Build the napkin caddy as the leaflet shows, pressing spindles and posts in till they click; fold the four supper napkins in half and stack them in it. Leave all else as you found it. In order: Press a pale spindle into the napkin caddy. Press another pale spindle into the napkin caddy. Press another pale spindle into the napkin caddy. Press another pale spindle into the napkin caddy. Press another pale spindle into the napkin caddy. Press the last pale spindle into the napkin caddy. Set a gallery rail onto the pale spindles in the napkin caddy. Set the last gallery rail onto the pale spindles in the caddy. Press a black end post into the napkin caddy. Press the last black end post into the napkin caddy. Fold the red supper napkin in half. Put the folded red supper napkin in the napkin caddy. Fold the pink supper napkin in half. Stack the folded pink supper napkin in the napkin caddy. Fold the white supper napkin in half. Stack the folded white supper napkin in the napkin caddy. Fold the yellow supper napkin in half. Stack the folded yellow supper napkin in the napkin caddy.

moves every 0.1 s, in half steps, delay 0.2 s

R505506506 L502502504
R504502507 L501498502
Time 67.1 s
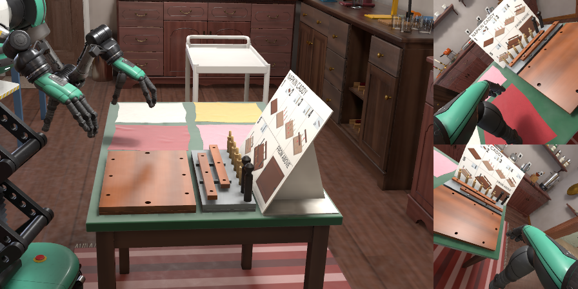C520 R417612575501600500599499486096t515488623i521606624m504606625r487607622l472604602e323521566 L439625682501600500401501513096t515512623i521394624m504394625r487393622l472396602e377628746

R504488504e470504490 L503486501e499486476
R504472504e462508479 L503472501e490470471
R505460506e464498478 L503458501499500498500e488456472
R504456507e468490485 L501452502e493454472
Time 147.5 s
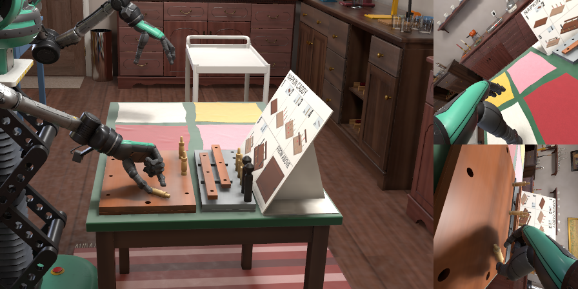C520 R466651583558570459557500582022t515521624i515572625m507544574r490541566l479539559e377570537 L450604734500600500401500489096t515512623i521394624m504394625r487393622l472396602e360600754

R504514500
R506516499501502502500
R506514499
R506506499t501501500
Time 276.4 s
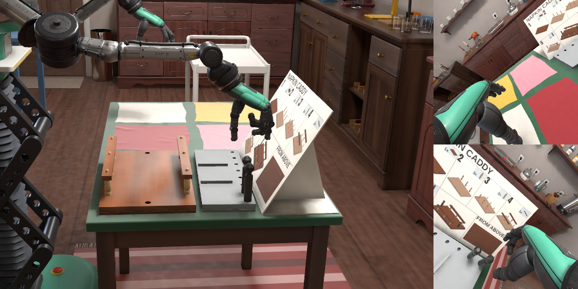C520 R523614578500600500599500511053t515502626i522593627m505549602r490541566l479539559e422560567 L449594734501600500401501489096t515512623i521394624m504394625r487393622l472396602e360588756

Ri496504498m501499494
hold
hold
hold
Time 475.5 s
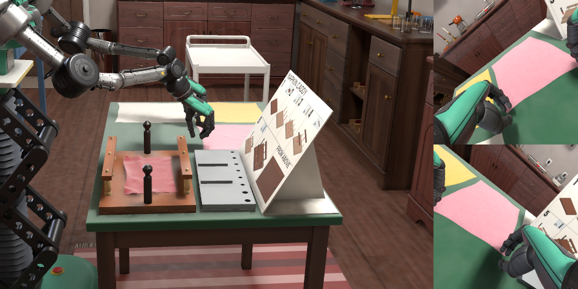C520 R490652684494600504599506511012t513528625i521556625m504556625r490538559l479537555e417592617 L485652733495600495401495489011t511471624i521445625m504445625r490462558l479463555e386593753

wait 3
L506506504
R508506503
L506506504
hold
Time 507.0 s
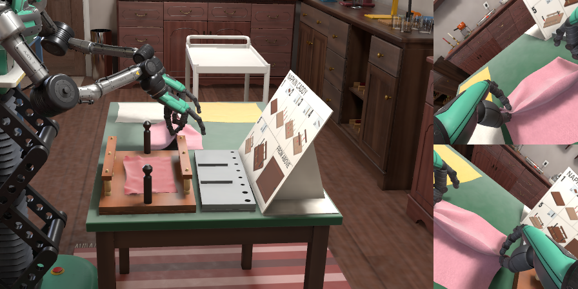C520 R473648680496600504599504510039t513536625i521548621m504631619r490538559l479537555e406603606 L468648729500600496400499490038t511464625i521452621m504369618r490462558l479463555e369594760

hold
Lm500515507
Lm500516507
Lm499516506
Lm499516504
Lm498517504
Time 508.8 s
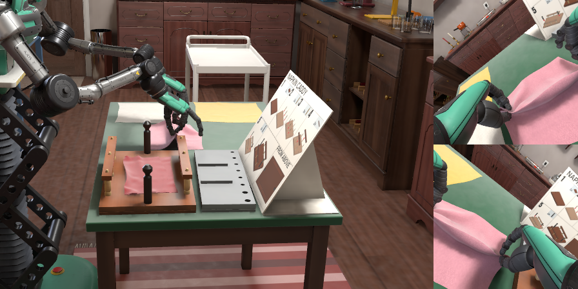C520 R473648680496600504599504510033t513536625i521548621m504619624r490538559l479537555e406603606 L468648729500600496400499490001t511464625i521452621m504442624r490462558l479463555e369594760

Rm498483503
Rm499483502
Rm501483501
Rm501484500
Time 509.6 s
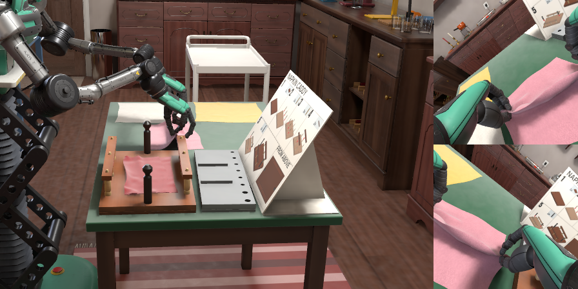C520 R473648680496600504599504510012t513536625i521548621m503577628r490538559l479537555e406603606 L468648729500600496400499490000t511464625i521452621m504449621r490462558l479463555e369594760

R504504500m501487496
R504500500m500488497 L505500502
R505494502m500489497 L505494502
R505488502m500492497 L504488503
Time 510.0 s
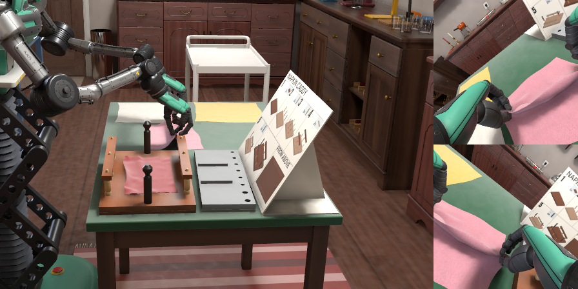C520 R473647680496600504599504511001t513535625i521548621m504556623r490538559l479537555e406603606 L468647729500600496400499490000t511465625i521452621m504449621r490462558l479463555e369594760

R504484503 L504484503
R504480503 L505480502
R505476502499500498500 L507476501
R507474501 L506476504
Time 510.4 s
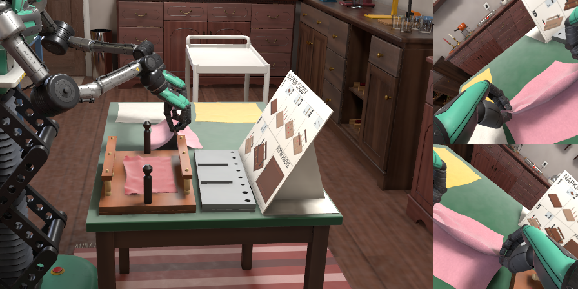C520 R473643680496600505599503510000t513535625i521548621m504550621r490538559l479537555e406602605 L468643729500600496400500490000t511465625i521453621m504449621r490462558l479463555e369593761

R508474503500498500500 L506476504501502502500
R508476503500496500500 L507476501
R508476503 L510476502500502500500
R507476501500498500500 L508476503
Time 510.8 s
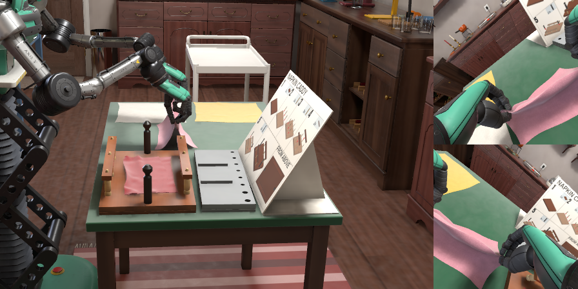C520 R473637680497600504599503511000t513535625i521548621m504550621r490538559l479537555e407602605 L468637729499600496400499491000t511465625i521453621m504449621r490462558l479463555e370592762

R508476503500496500500 L508476503500502500500
R510476502499496498500 L508474503500502500500
R510476502 L508474503500502500500
R508476503498496501500 L508476503500502500500
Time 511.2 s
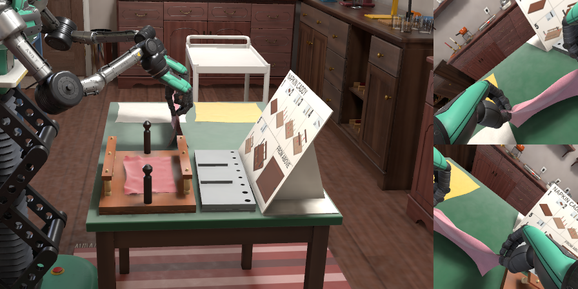C520 R474631681497600505599502514000t513535625i521548621m504550621r490538559l479537555e409601605 L469631729500600496400499493000t511465625i521452621m504449621r490462558l479463555e371590763

R508476503500496500500e504498487 L508476503
R508476503499496498500 L509476500498502501500
R510476502 L509474500500504500500
R508474503500496500500e510492484 L508476503
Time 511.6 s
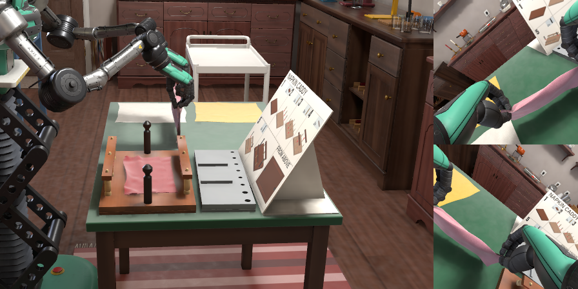C520 R475624680498600504599501516000t513535625i521548621m504550621r490538559l479537555e412598605 L470624729500600496400500495000t511465625i521452621m504449621r490462558l479463555e373588764

R508474503e517486476 L508476503
R507478501500498500500e512490480 L508476503500502500500
R507482501500498500500 L508480503
R508486503 L508486503
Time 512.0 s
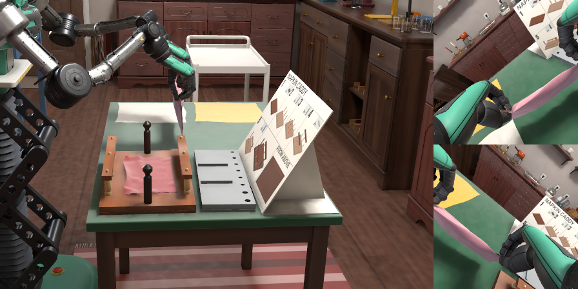C520 R476618681499600504598500518000t513535625i521548621m504550621r490538559l479537555e416595603 L471618729500600497400500497000t511465625i521452621m504449621r490462558l479463555e375587765

R508490503500498500500 L508490503
R505496502
hold
hold
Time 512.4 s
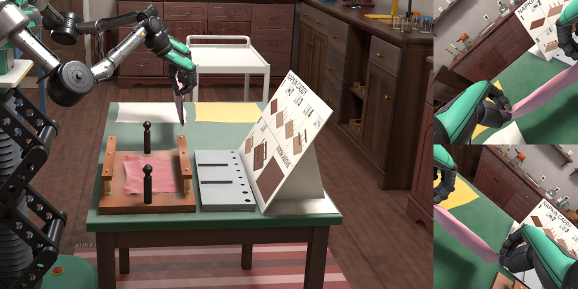C520 R477615681499600504598500520000t513535625i521548621m504550621r490538559l479537555e417594604 L471615729500600497400500497000t511465625i521452621m504449621r490462558l479463555e376586765

hold
hold
hold
hold
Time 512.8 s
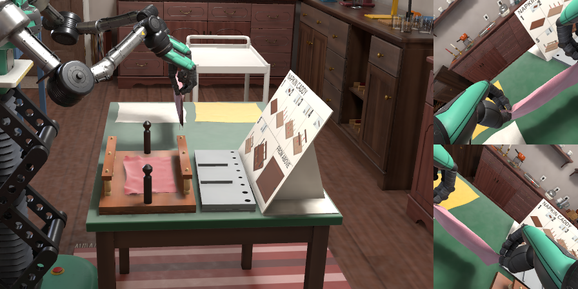C520 R476615681499600504598500520000t513535625i521548621m504550621r490538559l479537555e417594604 L471615729500600497400500497000t511465625i521452621m504449621r490462558l479463555e376586765

hold
hold
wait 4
R509504495 L510502493500502500500
R515502486500498500500 L514502484
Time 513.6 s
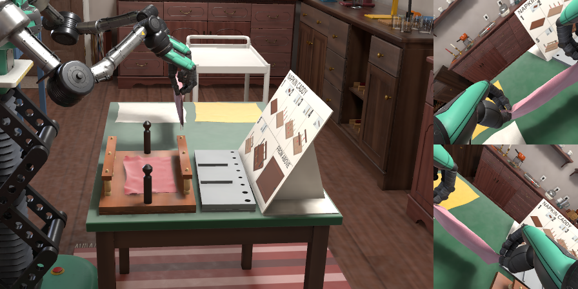C520 R476615681499600504598500520000t513535625i521548621m504550621r490538559l479537555e417594604 L471615729500600497400500497000t511465625i521452621m504449621r490462558l479463555e376586765

R520502474500496500500 L520502474500502500500
R523502466500496500500 L525500465500504500500
R527502460497496499500 L527500457500504500500
R529500456497494499500 L528500454500504500500
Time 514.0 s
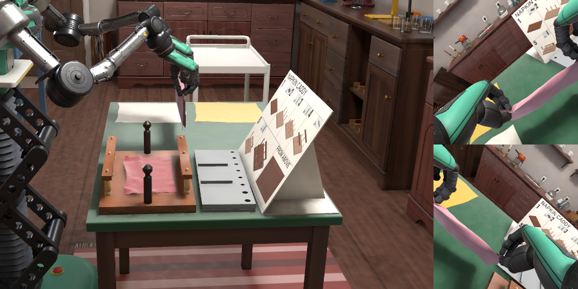C520 R479615676499600504598500521000t513535625i521548621m504550621r490538559l479537555e417594601 L474615725500600497400500499000t511465625i521452621m504449621r490462558l479463555e378587763

R530500453500494500500 L529502452500504500500
R528500454500494500500 L529502452500504500500e513500491
R526502453500494500500 L527502451500504500500
R522502451500496500500 L521502449500506500500
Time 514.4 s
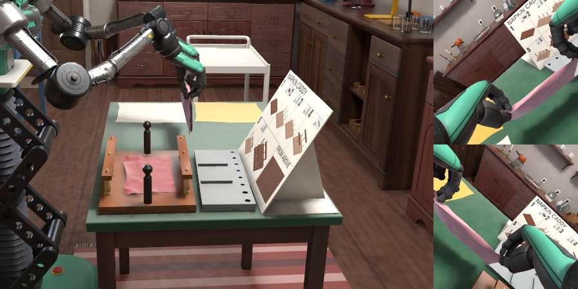C520 R485614665500600503597500526000t513535625i521548621m504550621r490538559l479537555e417593593 L479614713500600497400500503000t511465625i521452621m504449621r490462558l479463555e388589756

R517504449500496500500 L518502446
R515502450500496500500 L516502447500504500500
R514504448498496501500 L513504446500504500500
R513504446498496501500 L513504446500504500500
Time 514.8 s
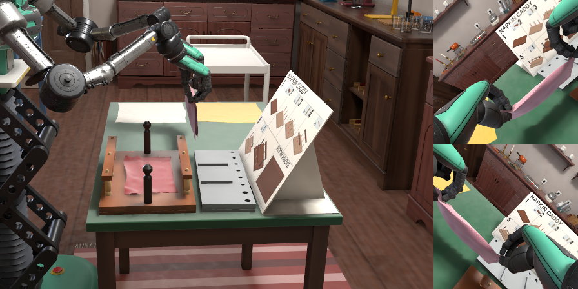C520 R488614655500600503596499529000t513535625i521548621m504550621r490538559l479537555e416593587 L482614703499600497400499506000t511465625i521452621m504450621r490462558l479463555e392589751

R511506447500496500500 L510506445500504500500
R511506447500496500500e475492441 L510504445499506498500
R511504447501496502500 L513506446
R511504447501496502500 L513506446500504500500
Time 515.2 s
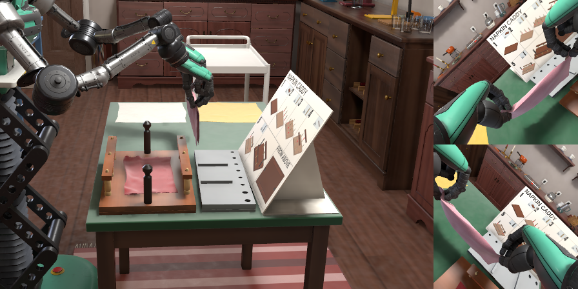C520 R490614642500600502595499532000t513535625i521548621m504550621r490538559l479537555e413591577 L484614690500600497401500510000t511465625i521452621m504450621r490462558l479463555e398590743

R511506447500496500500 L510506445500504500500
R513504446500496500500 L512504444500504500500
R513504446500496500500 L512504444500506500500
R513504446498496501500 L512504444500506500500
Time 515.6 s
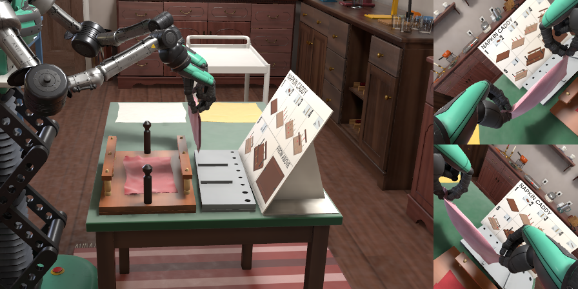C520 R491614632500600502594499535000t513535625i521548621m504550621r490538559l479537555e411590571 L485614680500600497401500512000t511465625i521452621m504450621r490462558l479463555e401590738

R513504446498496501500 L512504444500504500500
R513504446500496500500 L512504444502504499500
R512506444500496500500 L511504447502504499500
R512504444500496500500 L510504445500504500500
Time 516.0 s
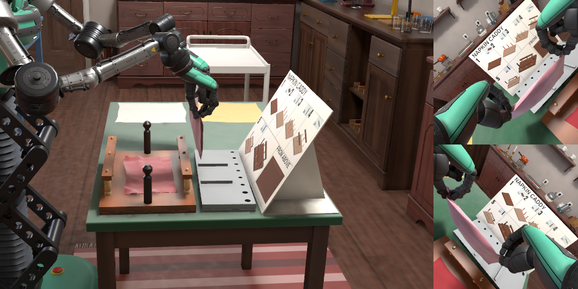C520 R492614620500600501593500538000t513535625i521548621m504550621r490538559l479537555e408587565 L487615668499600498401500516000t511465625i521452621m504450621r490462558l479463555e405590730

R512504444500496500500 L512506444500504500500
R513506446500496500500 L512506444500506500500
R513506446500496500500 L512504444
R514504444501496502500 L512504444500504500500e508494476
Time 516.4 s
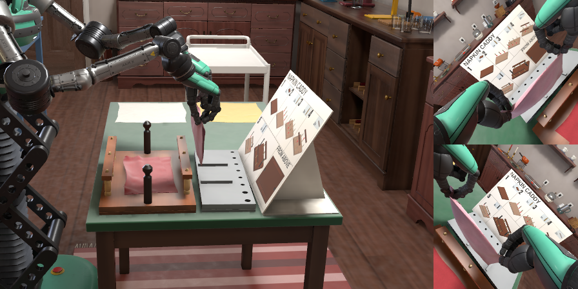C520 R494615607500600501591500541000t513535625i521548621m504550621r490538559l479537555e405584558 L488615655499600498402500520000t511465625i521452621m504450621r490462558l479463555e409588719

R514504448 L512504449500504500500
R513504455500498500500 L510504454500504500500
R511504465 L511504463
R509504473500498500500 L510504475499502498500e503496501
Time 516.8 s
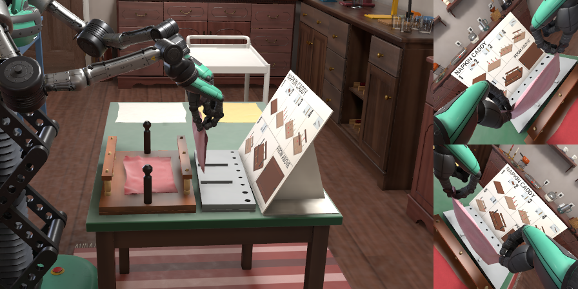C520 R496615597499600501590500544000t513535625i521548621m504550621r490538559l479537555e403582554 L490615644499600498403499523000t511465625i521452621m504450621r490462558l479463555e412585711

R506504486 L507504487e502500513
R506504495
L506504499
hold
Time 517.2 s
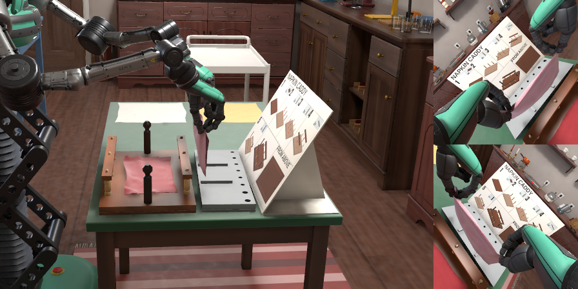C520 R496615593499600501589500545000t513535625i521548621m504550621r490538559l479537555e402581553 L490615641500600498403500523000t511465625i521452621m504450621r490462558l479463555e414583710

hold
hold
R507506496 L507504496
hold
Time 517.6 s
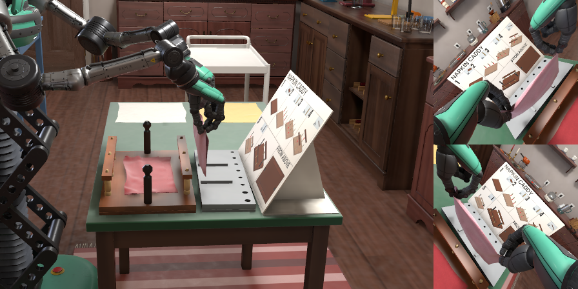C520 R496615593499600501589500545000t513535625i521548621m504550621r490538559l479537555e403581553 L490615641500600498403500523000t511465625i521452621m504450621r490462558l479463555e414583710

R507504496
hold
hold
L505504497501502502500
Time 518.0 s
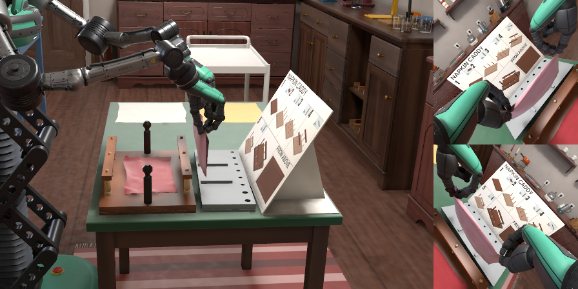C520 R496615593499600501589500545000t513535625i521548621m504550621r490538559l479537555e403581553 L490615640500600498403500523000t511465625i521452621m504450621r490462558l479463555e414583709

hold
hold
hold
R504506498 L504506498
R501510497 L501508497
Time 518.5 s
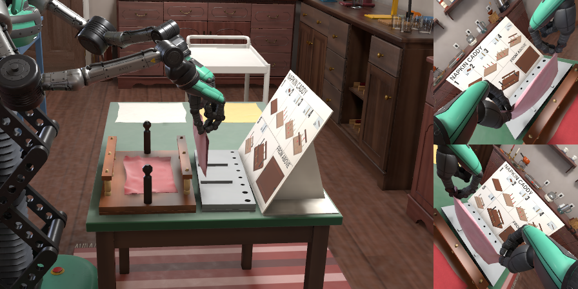C520 R496615593499600501589500545000t513535625i521548621m504550621r490538559l479537555e403581553 L490615640499600498403500524000t511465625i521452621m504450621r490462558l479463555e414582709

R496512497500502500500 L497512499
R494514496 L495514498
R491516496 L492516497500502500500
R488518495500502500500 L492516497
